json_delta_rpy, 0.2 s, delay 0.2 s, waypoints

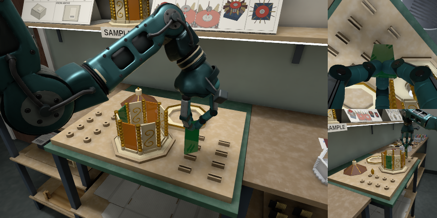R 277 -310 955, 2 1 -100, 15 99 1, 3, tips 0 -9 152, 6 4 152, -11 6 153. Base. Camera -156 -240 1242, 87 1 -49, 0 -100 -1

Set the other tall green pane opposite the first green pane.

{"arm": {"position": {"x": 27.2, "y": 22.9, "z": 0.5}, "rotation": {"roll": 0.4, "pitch": -1.1, "yaw": 17.8}, "grip": 0.00, "thumb": {"thumb_x": 0.0, "thumb_y": 4.0, "thumb_z": -2.1}, "index": {"index_x": -7.2, "index_y": -3.5, "index_z": -4.1}, "middle": {"middle_x": 9.7, "middle_y": -5.3, "middle_z": -5.0}}, "base": {"forward": 0.9, "left": 0.0, "turn_left": 0.0}}
